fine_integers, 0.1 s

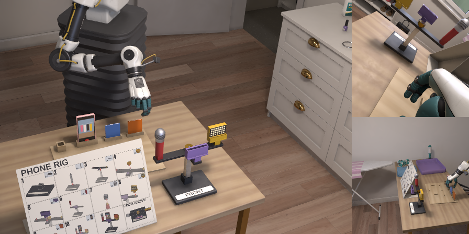R 317 -378 157, 1 -1 -100, 66 -75 1, 30, tips 15 24 124, 24 69 125, 7 69 125, -10 41 66, -21 39 59. Base. Camera 952 -2007 1373, -24 78 -58, 94 33 5
31703,-37788,15713,29285,11083,84,3046,1544,2366,12447,2353,6892,12516,662,6932,12550,-971,4059,6639,-2103,3939,5931,0,0,0

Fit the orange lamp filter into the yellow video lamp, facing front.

28367,-36666,13420,29476,10923,48,3079,1562,2288,12455,2427,6958,12513,697,6978,12550,-974,4057,6584,-2166,3939,5947,4,1,2
